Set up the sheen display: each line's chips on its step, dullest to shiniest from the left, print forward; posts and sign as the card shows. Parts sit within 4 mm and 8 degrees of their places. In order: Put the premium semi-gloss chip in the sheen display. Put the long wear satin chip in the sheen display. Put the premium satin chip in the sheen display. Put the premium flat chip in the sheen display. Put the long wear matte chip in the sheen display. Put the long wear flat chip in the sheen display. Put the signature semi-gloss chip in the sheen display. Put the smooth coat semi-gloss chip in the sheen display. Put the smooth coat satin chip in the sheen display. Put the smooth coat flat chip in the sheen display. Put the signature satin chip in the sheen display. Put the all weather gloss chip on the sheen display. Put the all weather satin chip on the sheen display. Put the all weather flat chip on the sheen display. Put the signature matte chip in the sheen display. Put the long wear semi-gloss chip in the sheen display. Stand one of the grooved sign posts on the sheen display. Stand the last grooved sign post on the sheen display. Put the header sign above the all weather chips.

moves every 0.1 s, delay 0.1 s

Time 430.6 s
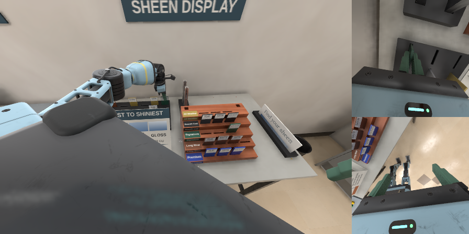C548 R587564261500600500584500445110e629530200 L476631414517598502509500400006e435560345 E533547

hold
L500498500
L500487500
L501473499
L508458492e487475501
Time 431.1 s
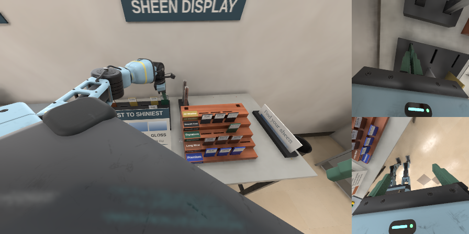C548 R587564261500600500584500445110e629530200 L476627414517598502509500400005e434559345 E533547

L517451483e485471500
L528454473e487475499
L536464464e492481500
L541470460
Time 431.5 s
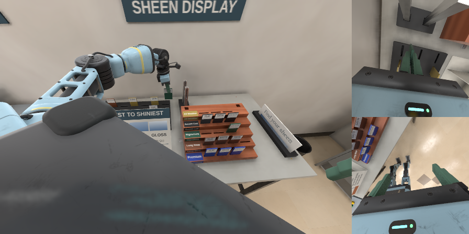C548 R587565261500600500583500445110e629530200 L486608406517599502509501400005e428548346 E533547

L543474458
L544475458
L544476457
L544476457
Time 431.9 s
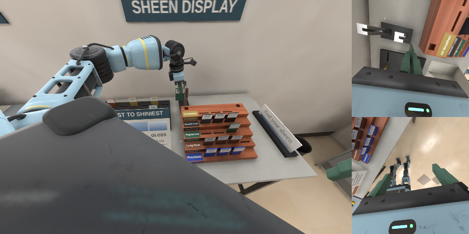C548 R587564261500600500584500445110e629530200 L502598390517599502509501400005e429542346 E533547

L544476458e524484501
L544477458
L544479457
L545483456
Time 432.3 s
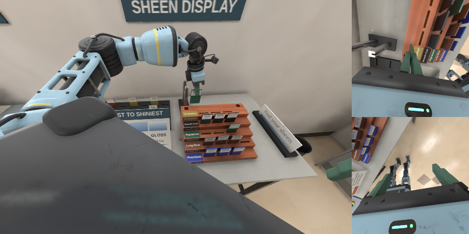C548 R587564261500600500584500445110e629530200 L524586369517599502509501400005e439536346 E533547

L545491455
L545503456500499500500
L542516459e539501493
L534533467e532510494
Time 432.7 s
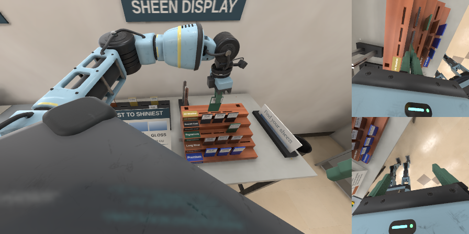C548 R587564261500600500584500445110e629530200 L543584350516599502510501400005e455533345 E533547

L523544477499500499500e522519497
L513546486
L505538495
L501528498
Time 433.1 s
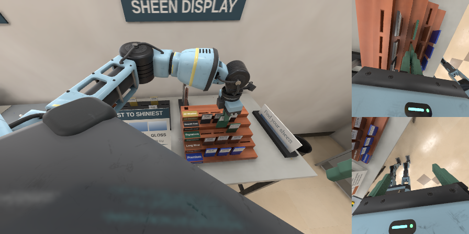C548 R587564261500600500584500445110e629530200 L552602341517599501510500400005e466539343 E533547

L500520499
L500510500
hold
hold
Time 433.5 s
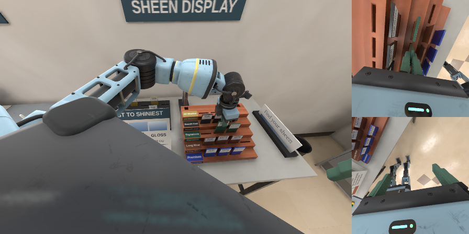C548 R587564261500600500584500445110e629530200 L553609341517599502510500400005e467544343 E533547

hold
L500500500
L500502500
L501504500
L501505500
L500505500
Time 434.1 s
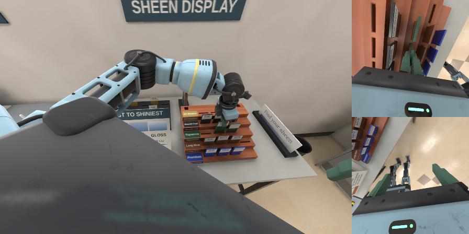C548 R587564261500600500584500445110e629530200 L553610341517599502510500400005e468544343 E533547

L500505499
L500505499
L500505500
L500507500500501500500
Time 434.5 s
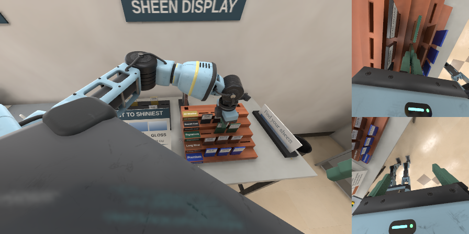C548 R587564261500600500584500445110e629530200 L553612341517599502510500401005e468545343 E533547

L500509500
L500505500
L500504500
L500505500
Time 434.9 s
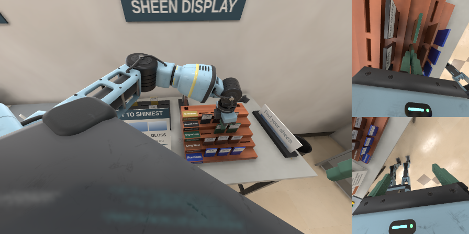C548 R587564261500600500584500445110e629530200 L553615340517599501509500400005e468547342 E533547

hold
hold
L501501500500500500523
hold
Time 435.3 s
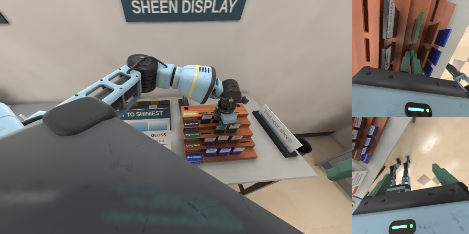C548 R587564261500600500584500445110e629530200 L553616341517599502509500400005e468548343 E533547

L500500500
hold
L500497500
L500487500
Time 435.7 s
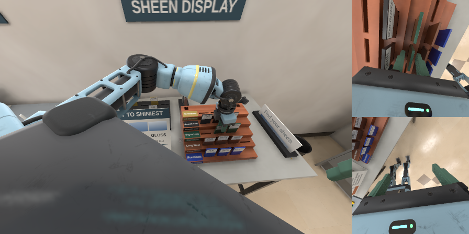C548 R587564261500600500584500445110e629530200 L553616341517599502509500400028e468548342 E533547

L499474501
L491461506
L479456511
L463468520
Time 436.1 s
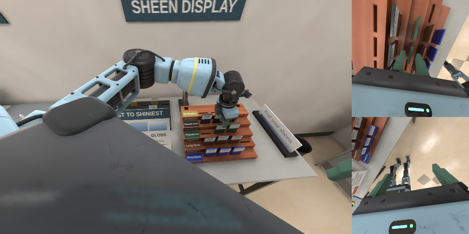C548 R587564261500600500584500445110e628530200 L551606341517599502509500400028e465542343 E533547

L450488526e451492508
L444501530e446498506
L443505530
L444508529
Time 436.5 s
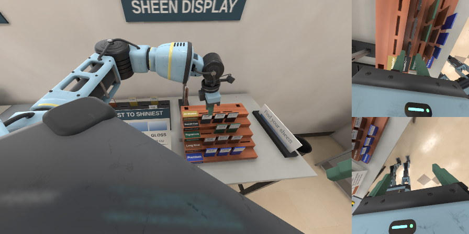C548 R587564261500600500584500445110e629530200 L535597350517598502509500400028e446538346 E533547

L444508529
L444507530
L444507530500500500503
L444508530e459504488
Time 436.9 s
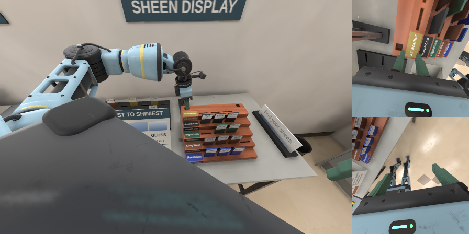C548 R587564261500600500584500445110e629530200 L507601365517598502509500400028e423541345 E533547

L444508530e463503487
L445507530e467504486
L444508530e470505486
L445506530e475504487
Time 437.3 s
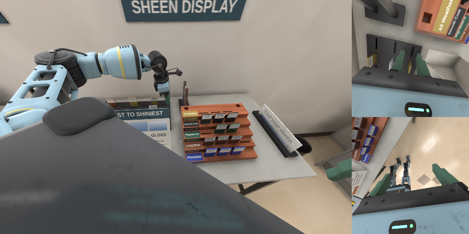C548 R587565261500600500584500445110e629530200 L482604378518598502509500400031e406543339 E533547

L443508530e478505488
L443507530e482504489
L444508529e488503493
L444507530
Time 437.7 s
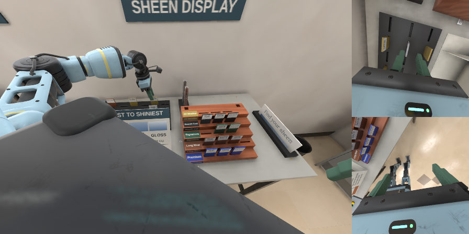C548 R587564261500600500584500445110e629530200 L460607389518598502509500400031e396545333 E533547

L445508530500500501500
L447508529
L452511526
L463518520
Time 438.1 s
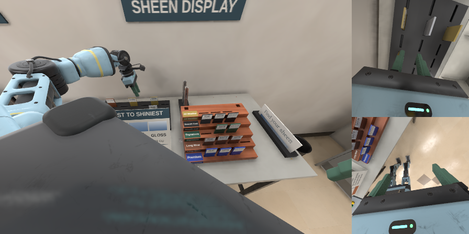C548 R587564261500600500584500445110e629530200 L433611403518598501509500400031e394547332 E533547

L477524513
L489523506
L496517502
L500509501
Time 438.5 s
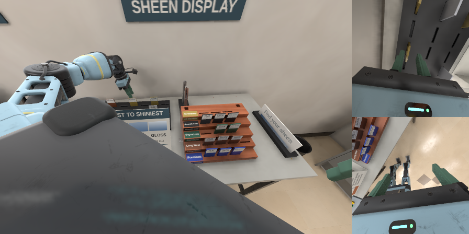C548 R587564261500600500584500445110e629530200 L421620409518598501509500400031e398551334 E533547

hold
hold
hold
L500510501
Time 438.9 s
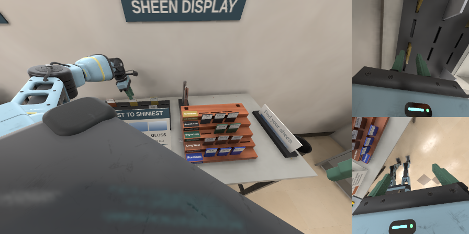C548 R587564261500600500584500445110e629530200 L421622409517598501509500400031e399551335 E533547

L500519503
L500519502
L500514501
L500509500
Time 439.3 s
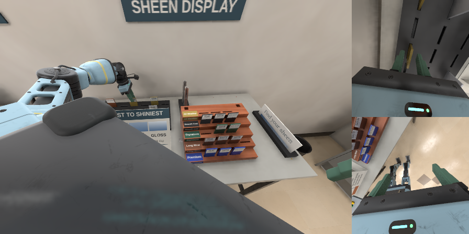C548 R587564261500600500584500445110e629530200 L421629410517598501509500400031e401554336 E533547

L500505500500500501469
hold
L500500500500500500500
hold
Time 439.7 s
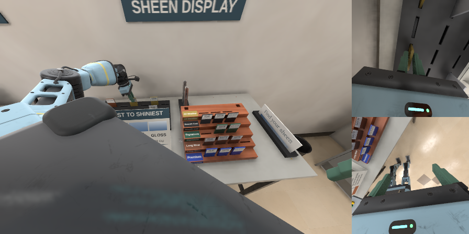C548 R587564261500600500584500445110e629530200 L421631410517599501509500400007e402555336 E533547

L500500500
hold
L501498500
L501487500
L503473499
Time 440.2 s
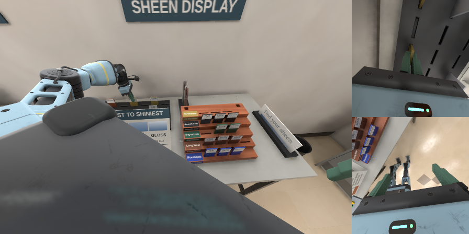C548 R587564261500600500584500445110e629530200 L421630410517599502509500400005e402555336 E533547

L516462495
L531459490e492481496
L547468485e497484499
L557479482e504490503
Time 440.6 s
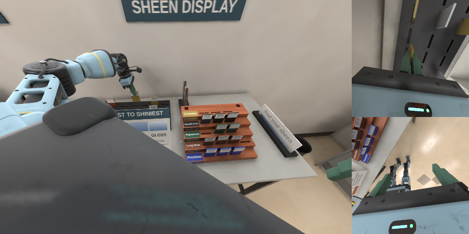C548 R587564261500600500583500445110e629530200 L431614408517599502509501400005e398549335 E533547

L561486481e510494506
L561484482e514493507
L561486480
L561486481
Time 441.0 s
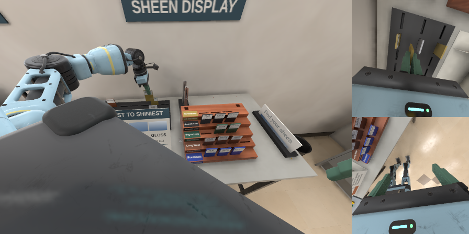C548 R587564261500600500584500445110e629530200 L457607399516599502509500400005e402545337 E533547

L562487481
L561486481
L561485481e535490512
L560485481
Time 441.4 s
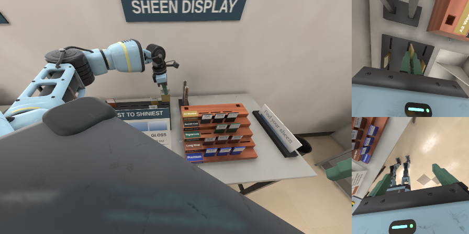C548 R587565261500600500583500445110e629530200 L484601391516599501509500400005e413543342 E533547

L561486481
L561486482500499499500
L561486482
L561486481
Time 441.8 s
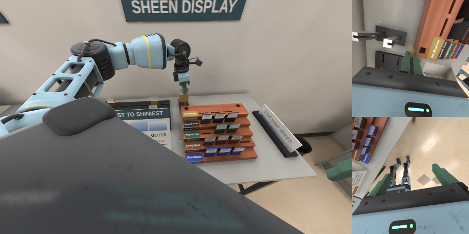C548 R587564261500600500584500445110e629530200 L508595384517599501510500400005e431539346 E533547

L561486481501500500500e553489497
L561485481
L560485482
L561488482
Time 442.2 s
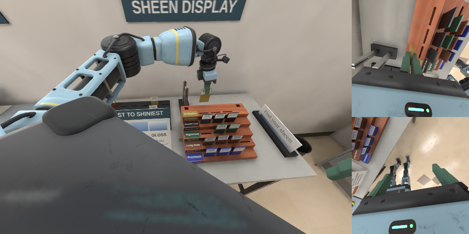C548 R587564262500600500584500445110e629530200 L535589376517599502510500401005e455535345 E533547

L560491482
L555498483
L540512488
L525523493
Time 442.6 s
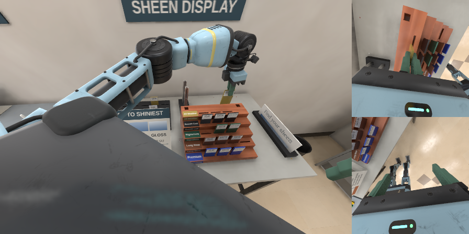C548 R587565261500600500584500445110e629530200 L560586368516599501510499400005e481535336 E533547

L511524498
L503518500
L500509501
hold
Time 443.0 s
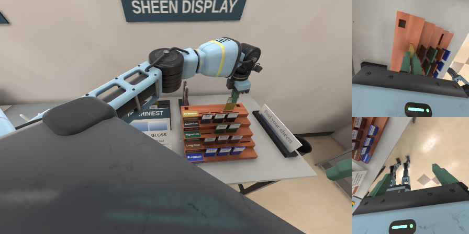C548 R587565261500600500584500445110e629530200 L567595366517599501510500401005e489540332 E533547

hold
hold
L499500500
L499501499
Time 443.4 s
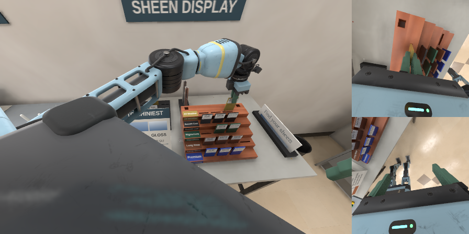C548 R587565261500600500584500445110e629530200 L567595366517599502510500400005e488541332 E533547

L499502498
L499503499
hold
L500503500
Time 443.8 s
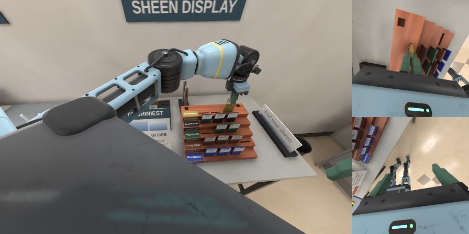C548 R587565261500600500584500445110e629530200 L567596366517599502510500400005e488541333 E533547

L500505500
L500506499
L500505500
L500505500
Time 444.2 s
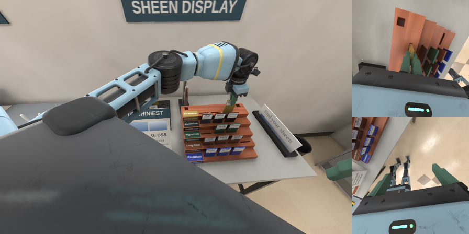C548 R587565261500600500584500445110e629530200 L567598366517599502510500400005e487542333 E533547

L500506500
L500505500
L500505499
L500505499
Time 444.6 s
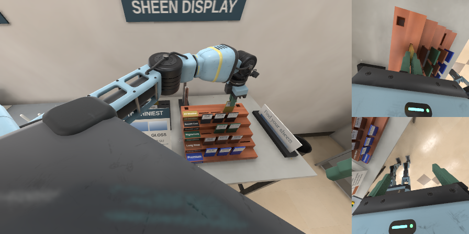C548 R587565261500600500584500445110e629530200 L567601366517599502510500401005e487543333 E533547

L500505500
hold
hold
L500501500500500500523
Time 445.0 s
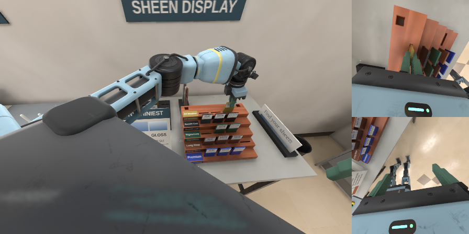C548 R587565261500600500584500445110e629530200 L567602366517599502510500401005e488544333 E533547

hold
L500500500
hold
L500497500
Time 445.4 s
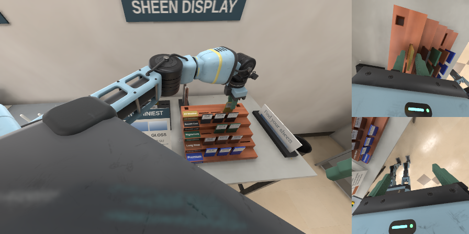C548 R587565261500600500584500445110e629530200 L567602366517599502510500400028e488544333 E533547

L500488500
L498477501
L486470506500500501500
L471470513500500502500
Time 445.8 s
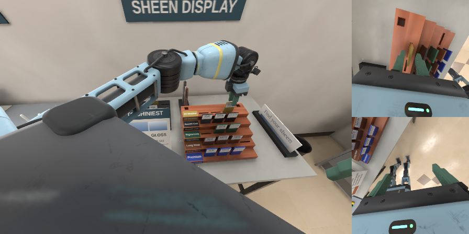C548 R587565261500600500584500445110e629530200 L566596366517599502510500400028e487542333 E533547

L456482520499500502500
L448496523499500502500
L444503525499500503500
L444502525500500503503
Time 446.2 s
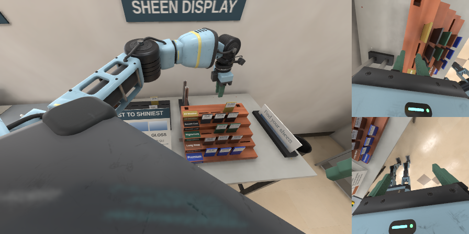C548 R587565261500600500584500445110e629530200 L546589375514599501510500400028e472537341 E533547

L444502524500500503500e457497511
L444503524499500503500e459497508
L444503525499500503500
L444502526500500503500
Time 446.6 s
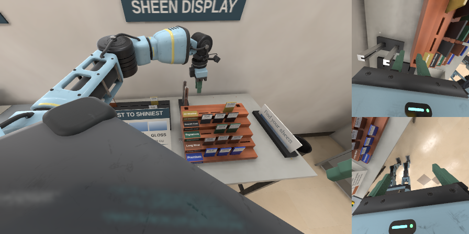C548 R587564261500600500584500445110e629530200 L521590385510600501510500400031e452535345 E533547

L445501525500500502500
L443503524499500503500
L444503524499500503500
L445504525500500503500
